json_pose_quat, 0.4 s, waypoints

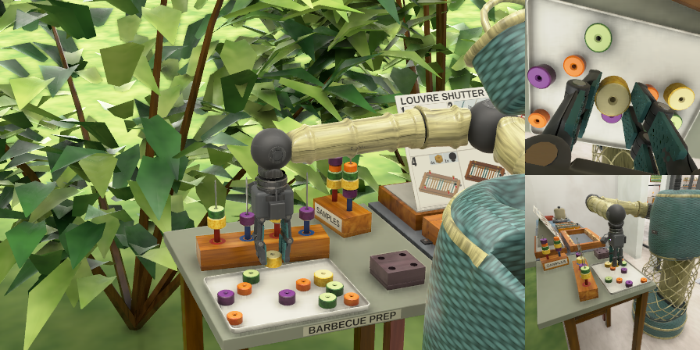R 644 219 98, 0 0 -100, -9 -100 0, 37. Camera -918 760 891, 89 -30 -35, -32 -95 -1
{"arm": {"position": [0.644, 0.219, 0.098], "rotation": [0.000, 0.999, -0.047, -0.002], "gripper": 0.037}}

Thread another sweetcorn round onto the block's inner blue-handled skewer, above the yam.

{"arm": {"position": [0.693, 0.220, 0.188], "rotation": [0.001, 0.999, -0.047, -0.001], "gripper": 0.033}}
